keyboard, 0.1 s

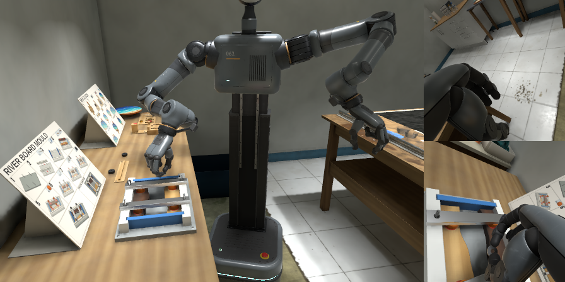R -181 477 925, 0 100 1, -55 1 -84, 2, tips 17 31 108, 25 57 109, 6 44 65, -13 41 59. L 480 374 886, 0 100 0, -84 0 55, 39, tips 17 -19 124, 26 -75 125, 6 -74 125, -13 -40 66. Base. Camera 590, -1 36 93, 100 2 0

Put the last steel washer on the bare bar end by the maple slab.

R> d17 f1 s18 q3 x2 L> x1
